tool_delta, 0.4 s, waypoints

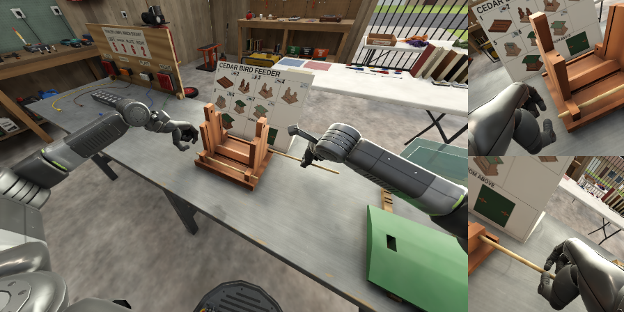R 241 440 396, -14 99 8, 49 0 87, 0, tips 18 36 106, 19 54 107, 7 45 63, -10 43 56, -22 42 51. L -174 412 460, 26 95 -16, -50 0 -86, 8, tips 18 -30 106, 18 -63 108, 7 -43 74, -10 -40 66, -22 -39 59. Base. Head 16 40. Camera 481, -2 71 70, 100 3 0

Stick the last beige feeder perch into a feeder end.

R509499501t501505497i501495497m500500500r500500500l501499501 L500500500500500500501i500500500m500500500r500500500l500500500 B500500500
